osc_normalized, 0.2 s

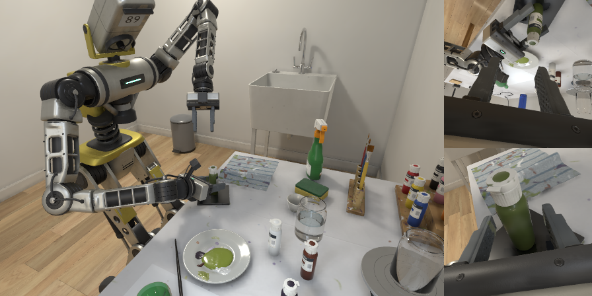R 438 -37 49, 25 91 -34, 96 -27 0, 60. L 374 20 216, 26 -55 -79, 90 44 -1, 46. Camera 804 -710 556, -40 80 -44, 90 44 -2

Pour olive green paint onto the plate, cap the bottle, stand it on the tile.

[-0.022, -0.071, 0.029, 0.000, 0.000, 0.000, -0.09, 0.000, 0.000, 0.000, 0.000, 0.000, 0.000, 0.16]
